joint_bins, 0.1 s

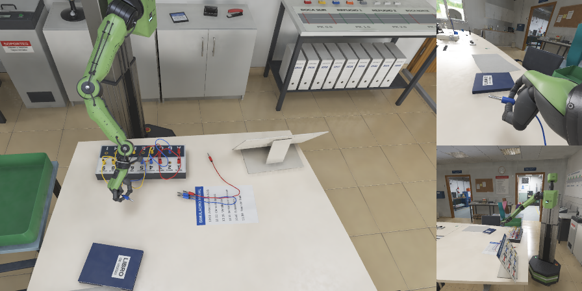R joints -21 53 63 -46 140, 257 -719 133, 37 -27 -89, -39 -91 11, 2, tips 19 35 106, 19 58 108, 7 45 63, -11 43 56. Torso joints 858. Base. Camera 720 -1297 1358, -9 63 -77, 97 25 8

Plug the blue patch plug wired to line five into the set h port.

122 131 126 148 109 1 128 130 126 128 127 126 128 128 128 128 128 128 128 128 128 128
